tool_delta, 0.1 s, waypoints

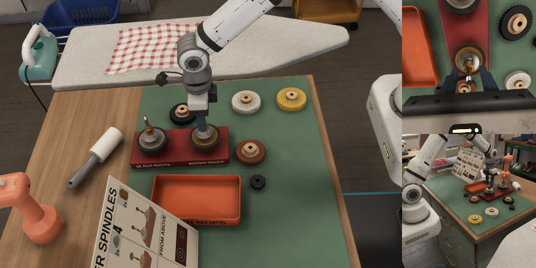R -77 765 700, -1 100 1, 3 -1 100, 43. Base. Camera 903, -8 76 65, 99 10 0

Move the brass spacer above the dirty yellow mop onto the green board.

R501499520500499500501 B499500500
